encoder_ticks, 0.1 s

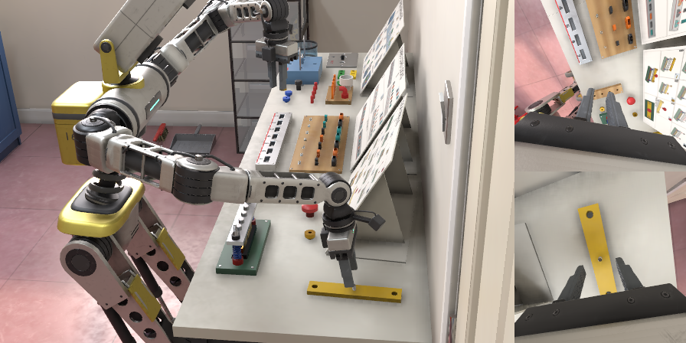R joints 88 31 -103 58 -89 68 30, 611 -256 54, 17 -1 -98, -4 -100 0, 56. L joints 130 64 -106 111 -67 103 -72, 371 291 289, 0 0 -100, 88 -48 0, 23. Torso joints 384. Base. Camera 709 -1606 986, -19 87 -45, 98 19 -5
3048,2404,872,2705,1037,2822,2388,56,3523,2780,842,3310,1286,3216,1230,23,384,0,0,2048

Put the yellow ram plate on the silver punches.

3019,2384,872,2666,1035,2800,2371,56,3524,2781,843,3310,1286,3216,1230,23,384,0,0,2048
